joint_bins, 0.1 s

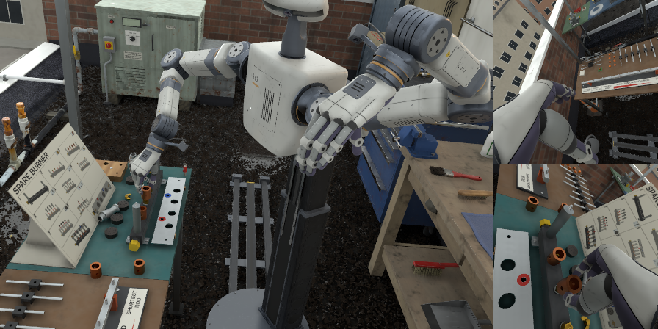R joints 46 66 -85 124 21 -47 57, 420 -208 964, 0 -1 -100, 91 41 0, 16, tips 15 25 124, 15 67 125, 6 45 62, -10 43 56, -22 42 51. L joints 40 125 -14 94 125 -79 -5, 348 534 1495, 0 0 -100, -100 0 0, 96, tips 15 12 123, 21 -106 124, 4 -106 125, -13 -107 122, -28 -104 102. Torso joints 880. Base. Camera 799 984 1832, -47 -72 -52, -87 49 10

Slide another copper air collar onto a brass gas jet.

128 128 128 127 128 129 128 0 128 128 128 128 128 128 128 128 128 128 128 128 128 128 128 128 128 128 128 128 128 128 255 128 128 128 128 128 128 128 128 128 128 128 128 128 128 128 128 128 128 128
